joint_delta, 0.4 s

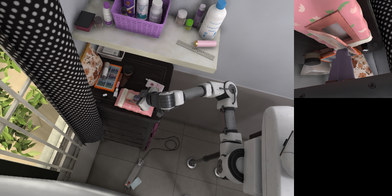R joints 83 95 -67 118 -110 85 -125, 739 -220 84, 62 -24 -75, 35 94 -1, 0. Torso joints 625. Camera 660 184 973, 3 -42 -91, -97 -24 8

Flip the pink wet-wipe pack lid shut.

R468504477475541527507501
